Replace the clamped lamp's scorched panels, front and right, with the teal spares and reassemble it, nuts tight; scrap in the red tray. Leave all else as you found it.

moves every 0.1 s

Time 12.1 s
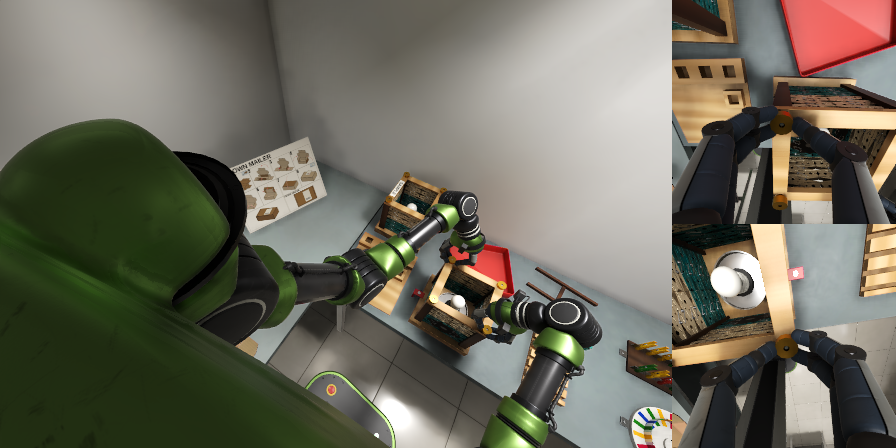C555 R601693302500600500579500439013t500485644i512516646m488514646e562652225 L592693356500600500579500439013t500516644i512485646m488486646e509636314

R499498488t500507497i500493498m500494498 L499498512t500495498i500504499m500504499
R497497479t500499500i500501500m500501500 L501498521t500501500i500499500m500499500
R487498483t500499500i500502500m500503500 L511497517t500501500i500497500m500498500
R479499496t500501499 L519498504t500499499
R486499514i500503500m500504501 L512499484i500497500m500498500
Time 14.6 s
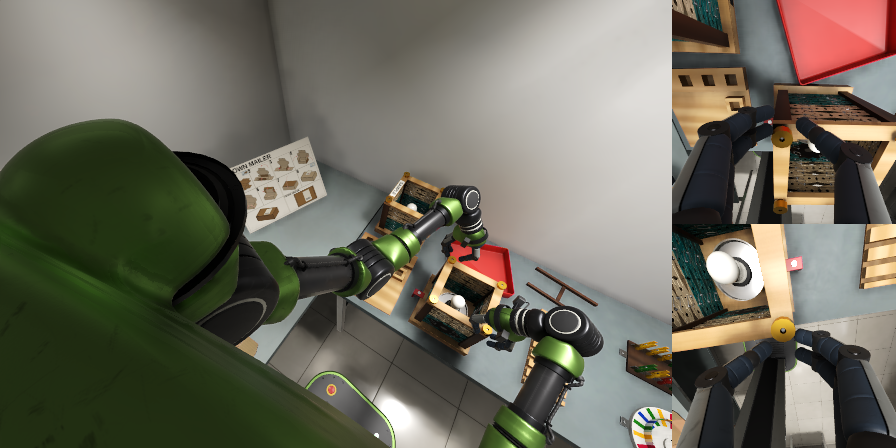C555 R598692299500600500579500439024t500479645i512521647m488519647e559653221 L595692360500600500579500439024t500521646i512481646m488480647e512632317

R499499524t500501500 L499499474t500499500
R514499530 L484499469
R521499529i500489498 L476500470m500510498
R524499513i500487497 L473500486m500512497
R522499493i500494498m500489497 L476501505i500510498m500506498
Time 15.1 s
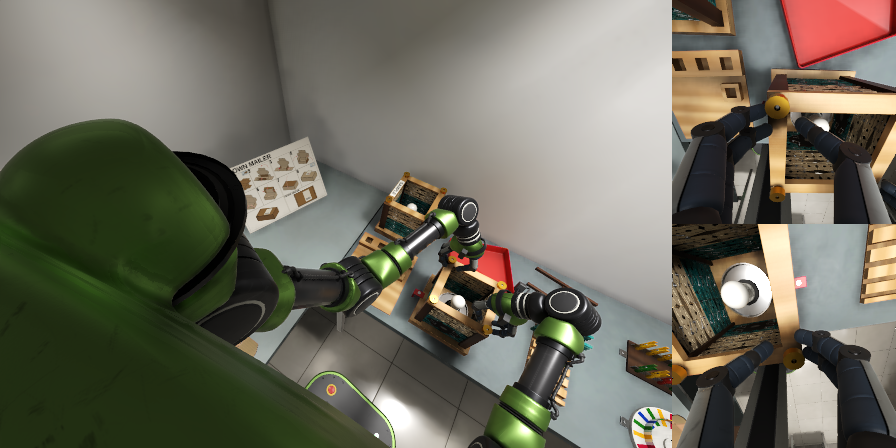C555 R604692307500600500579500439025t500480645i512519646m488525648e564651229 L589692351500600500579500439025t500521646i512476647m488481646e506639310

R505499472i500499499m500489497 L493499526i500510498m500501500
R486499463i500502500m500496499 L512499535i500503500m500498501
R471499475i500502501m500500501 L527498523
R468500492m500501501 L530498508i500499500m500499500
R482499513t500504499 L516499486t500495499i500499500
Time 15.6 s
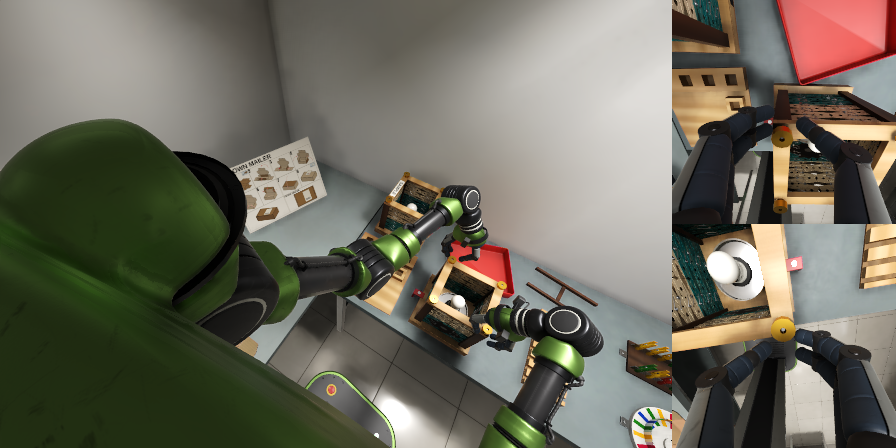C555 R598692299500600500579500439025t500479645i512521647m488520647e559653221 L595692360500600500579500439025t500522646i512481647m488479647e512632317

R499499524t500501500 L499499474
R514499529 L484499469t500499500
R521499529i500489498 L476500470m500510498
R524499513i500487497 L473500486t500501500m500512498
R522499494i500494498m500489497 L476501505i500510498m500506499
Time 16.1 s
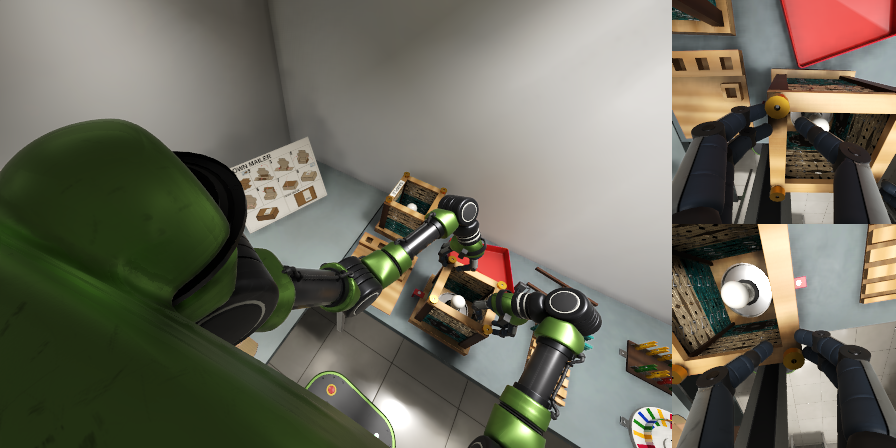C555 R604692307500600500579500439026t500479646i512519646m488525648e565651229 L589692351500600500579500439025t500521646i512476648m488481646e506639310

R505499472i500499500m500489497 L493499526i500510498m500501500
R486499463i500502501m500496499 L512499535i500503499m500498500
R471499474m500500501 L527498524
R468500491 L530498508t500494498i500499500
R481499513t500505499m500501500 L516499486t500495498
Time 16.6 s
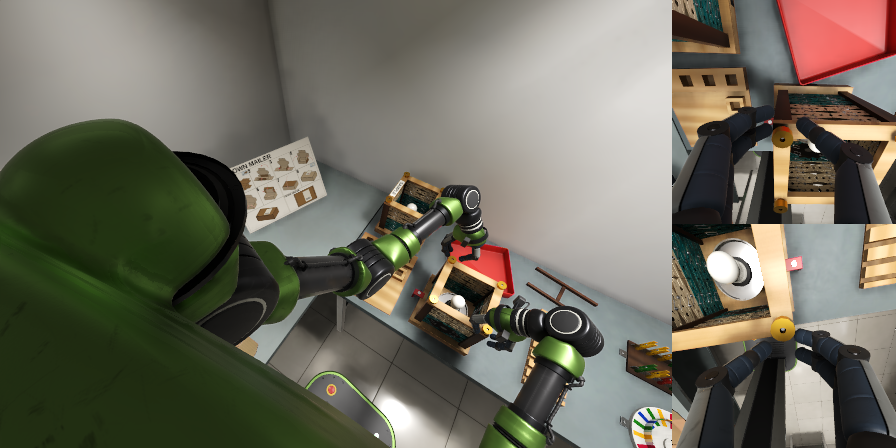C555 R598692298500600500579500439024t500478646i512520647m488519647e559653221 L595692360500600500579500439024t500522645i512481646m488480647e512632318

R499499525t500501500 L499499474t500498499
R514499530 L484499469t500500501
R521499529i500489497 L476500469m500510498
R524499512i500487497 L473500486i500501500m500512498
R524499496i500494498m500489498 L474501502i500510498m500506499
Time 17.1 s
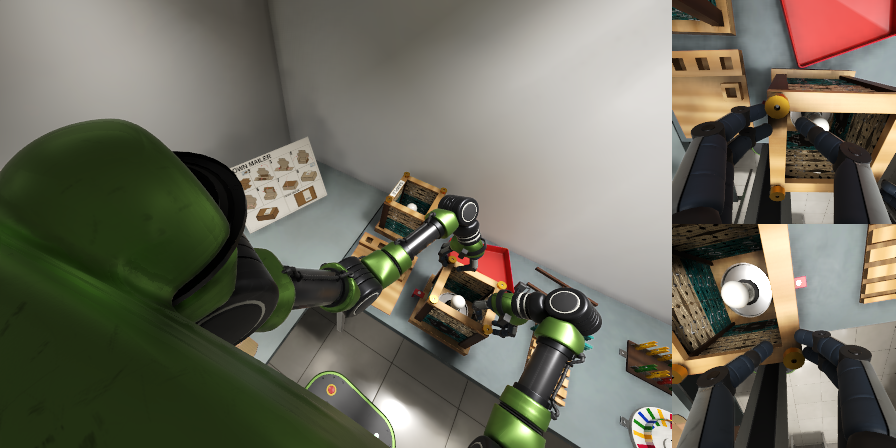C555 R604692307500600500579500439026t500479646i512519646m488525647e565651229 L589692351500600500579500439026t500521646i512476647m488481646e506639310

R517499488i500499500m500489498 L481499511i500510498m500501500
R509499490i500502501m500496500 L489499508i500503499m500499500
R503499495m500499500 Lm500498500
Rm500501500 Li500499500
hold
Rm500501500
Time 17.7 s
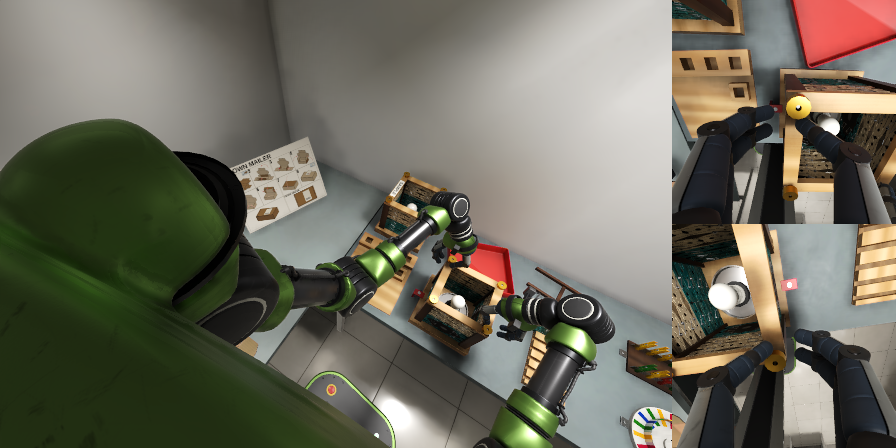C555 R608692304500600500579500439024t500479646i512520647m488519647e566651228 L586692354500600500579500439024t500521646i512481646m488480646e504640311

hold
hold
R500500500
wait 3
R487499484 L511499515
R475499472 L522499527
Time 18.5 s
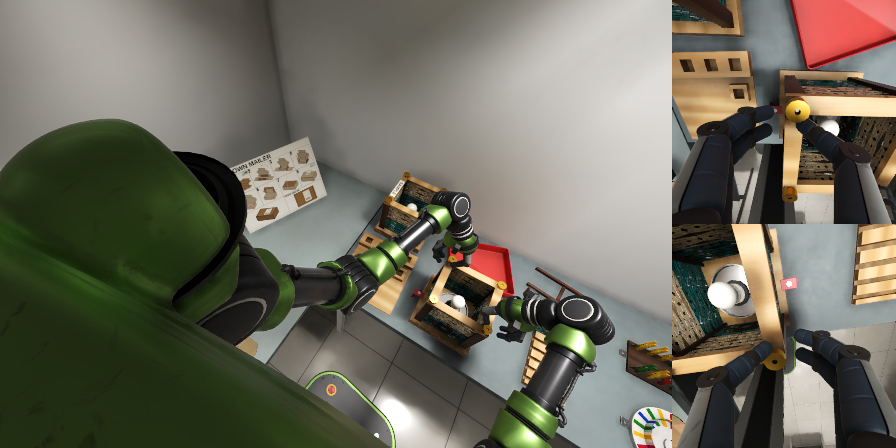C555 R606691303500600501579501439027t500476647i512520647m488519647e565651228 L587692356500600499579499439027t500525647i512481646m488480646e504640312

R465500477500502500500 L532498522501501500500t500499499
R465501492499503500500t500507498 L532498507501502500500t500493498
R481499512500503500500t500506498 L517499485500503500500t500494498
R499499524500504500500t500502499 L499499474500504500500t500498499
R515499529500504500500i500495499 L483500470500504500500
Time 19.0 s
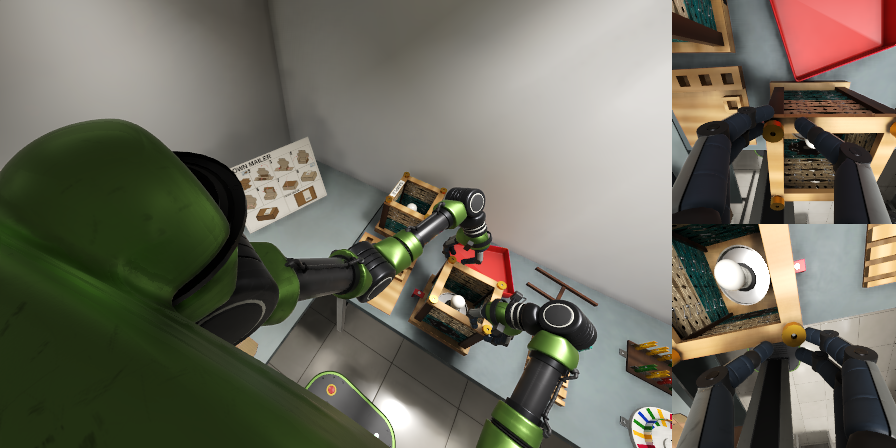C555 R598692303500600500576500435028t500480645i512530649m488519647e559653223 L595692356500600500577500436028t500520645i512481646m488470648e513632316

R523499527500504500500t500499500i500489497 L475500471500504500500t500501500m500510498
R526499511501503500500i500487497 L472500488500504500500t500501501i500501500m500513498
R522499491501503500500i500494499m500489498 L475501507499504500500i500510498m500506499
R503499471501504500500i500499500m500489497 L495499527500504500500i500510498m500501500
R482499464500504500500i500502500m500496499 L515499533499504500500i500503499m500498500
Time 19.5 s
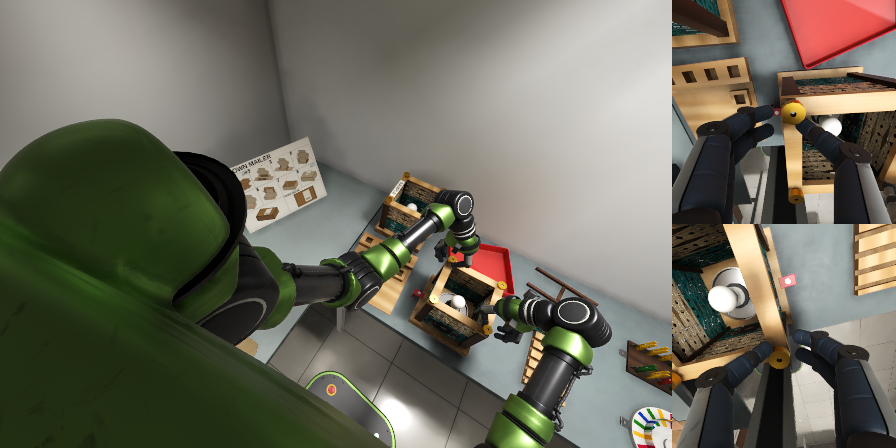C555 R605691302500600501572501431025t500476646i512518646m488519646e564652226 L588692356500600500573500431026t500524646i512481646m488482646e506638313

R468499478500504500500i500502500m500500501 L530498520500504500500
R467501496499504500500t500506499m500502500 L531498504501503500500t500494498i500499500
R484500516500504500500t500505499m500501500 L515499484500504500500t500494498
R503499525500504500500t500502500 L496499474500504500500t500498499
R518498528501504500500 L479499471500504500500m500503500
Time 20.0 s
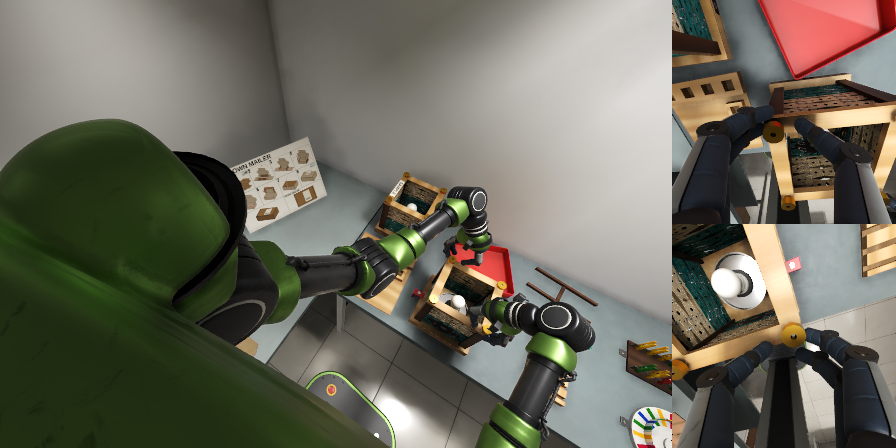C555 R599692303500600500568500427028t500479645i512530648m488520646e558653222 L595692356500600500569501427028t500520645i512481646m488471648e514631317

R526499525501503500500i500490498 L471500473500504500500m500509499
R526498507501503500500i500488498 L471500491499504500500m500512498
R521499488501504500500i500494499m500489498 L477501510499504500500i500510499m500506499
R499499471500504500500i500499500m500489498 L498499527499503500500i500510499m500501500
R478499468500504500500i500501500m500496499 L520499531500504500500i500503500m500499500
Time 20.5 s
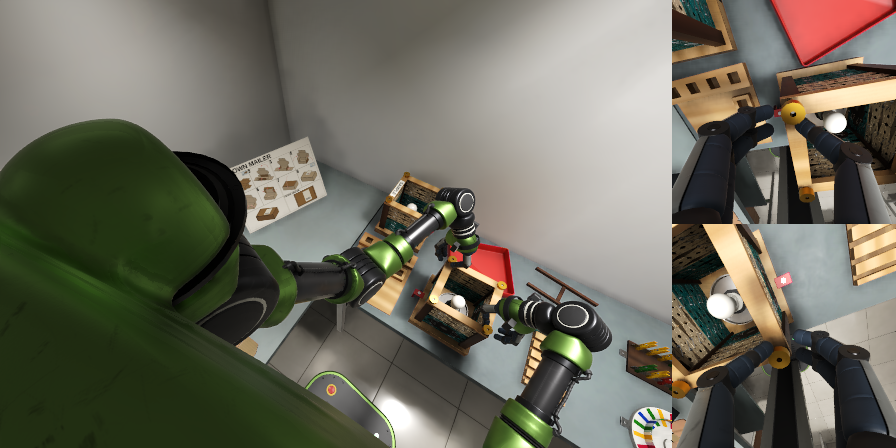C555 R605691302500600501564501423025t500477646i512518646m488519646e562652224 L588692356500600499564500423025t500524646i512481647m488482647e508636314

R466499482500504500500m500499500 L532498516500504500500
R467501499499504500500m500501501 L531497500501504500500t500494499i500499500m500499500
R486499517500504500500t500504499 L512499482500504500500t500495499
R505500524500504500500m500501500 L492499475501504500500t500499500i500499500
R522499525501504500500i500497500 L476500474500504500500
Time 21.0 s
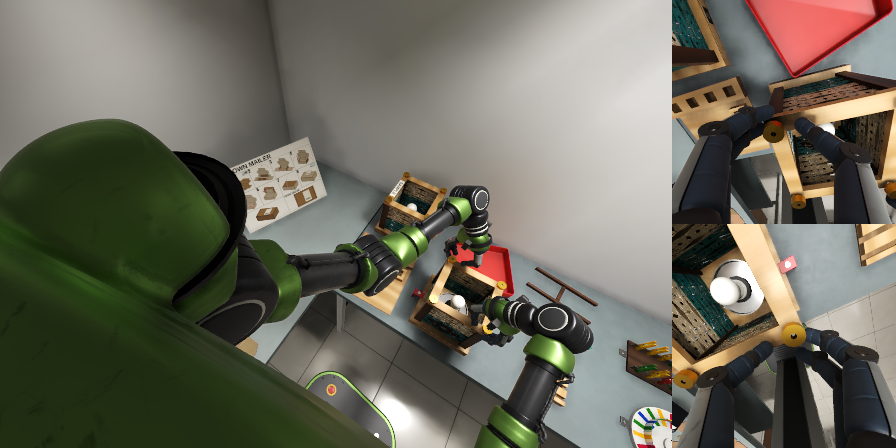C555 R599692303500600500559500419028t500479645i512530648m488519647e557654221 L595691355500600501559501420028t500521645i512481647m488471649e516629318

R529499521501504500500i500490499 L469500477500504500500m500509498
R527498504501503499500i500487498 L470500495499504500500m500512497
R519498486501503499500i500494499m500490498 L478501512499504500500i500510498m500505499
R496499472500504500500i500499500m500490498 L502499527i500508498m500501500
R475499470500504500500i500502500m500497499 L524499529500503500500i500502499m500499500
